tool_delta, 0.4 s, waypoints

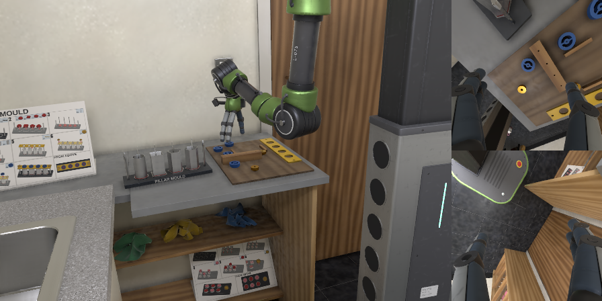R 559 480 1107, -20 95 23, -74 -30 60, 126, tips 0 -75 146, 12 74 147, -12 74 147. L 9 387 1285, -5 100 -8, 44 9 89, 126, tips 0 75 146, 12 -74 146, -12 -74 147. Base. Camera 1384, -2 33 94, 100 6 0

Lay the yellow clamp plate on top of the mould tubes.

R500500500t500500500i500500500m500500500 L401571548504506559500t500500500i500500500m500500500 B500500500
